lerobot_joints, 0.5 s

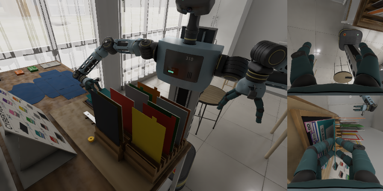R joints 63 89 -112 65 3 101 43, 311 -446 66, 18 97 -15, 3 14 99, 2, tips 19 -10 130, 19 9 130, -19 10 130, -19 -10 131. L joints 129 91 -96 141 -63 111 -35, 273 297 234, 0 0 -100, 0 -100 0, 112, tips 19 66 131, 19 -66 131, -19 -66 131, -19 66 131. Torso joints 633. Base. Camera 854 209 576, -72 -42 -55, -53 85 5
{"right_j1.pos": 63.1, "right_j2.pos": 88.9, "right_j3.pos": -111.7, "right_j4.pos": 64.8, "right_j5.pos": 2.7, "right_j6.pos": 100.9, "right_j7.pos": 43.4, "right_grip.pos": 2, "right_thumb_x.pos": 18.7, "right_thumb_y.pos": -9.6, "right_thumb_z.pos": 130.4, "right_index_x.pos": 18.6, "right_index_y.pos": 9.0, "right_index_z.pos": 130.3, "right_middle_x.pos": -18.6, "right_middle_y.pos": 9.9, "right_middle_z.pos": 130.4, "right_ring_x.pos": -18.6, "right_ring_y.pos": -9.5, "right_ring_z.pos": 130.7, "left_j1.pos": 129.2, "left_j2.pos": 91.2, "left_j3.pos": -95.8, "left_j4.pos": 140.6, "left_j5.pos": -63.3, "left_j6.pos": 111.2, "left_j7.pos": -35.5, "left_grip.pos": 100, "left_thumb_x.pos": 18.6, "left_thumb_y.pos": 66.1, "left_thumb_z.pos": 131.0, "left_index_x.pos": 18.6, "left_index_y.pos": -66.1, "left_index_z.pos": 131.0, "left_middle_x.pos": -18.6, "left_middle_y.pos": -66.1, "left_middle_z.pos": 131.0, "left_ring_x.pos": -18.6, "left_ring_y.pos": 66.1, "left_ring_z.pos": 131.0, "t1.pos": 632.6, "forward.pos": 0.0, "left.pos": 0.0, "turn_left.pos": 0.0}

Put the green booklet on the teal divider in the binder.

{"right_j1.pos": 67.7, "right_j2.pos": 102.0, "right_j3.pos": -99.6, "right_j4.pos": 83.8, "right_j5.pos": -22.6, "right_j6.pos": 83.3, "right_j7.pos": 58.4, "right_grip.pos": 2, "right_thumb_x.pos": 18.7, "right_thumb_y.pos": -9.5, "right_thumb_z.pos": 130.3, "right_index_x.pos": 18.6, "right_index_y.pos": 8.8, "right_index_z.pos": 130.3, "right_middle_x.pos": -18.6, "right_middle_y.pos": 9.1, "right_middle_z.pos": 130.3, "right_ring_x.pos": -18.6, "right_ring_y.pos": -9.5, "right_ring_z.pos": 130.6, "left_j1.pos": 129.2, "left_j2.pos": 91.2, "left_j3.pos": -95.8, "left_j4.pos": 140.6, "left_j5.pos": -63.4, "left_j6.pos": 111.1, "left_j7.pos": -35.5, "left_grip.pos": 100, "left_thumb_x.pos": 18.6, "left_thumb_y.pos": 66.1, "left_thumb_z.pos": 131.0, "left_index_x.pos": 18.6, "left_index_y.pos": -66.1, "left_index_z.pos": 131.0, "left_middle_x.pos": -18.6, "left_middle_y.pos": -66.1, "left_middle_z.pos": 131.0, "left_ring_x.pos": -18.6, "left_ring_y.pos": 66.1, "left_ring_z.pos": 131.0, "t1.pos": 632.6, "forward.pos": 0.1, "left.pos": 0.1, "turn_left.pos": 0.0}
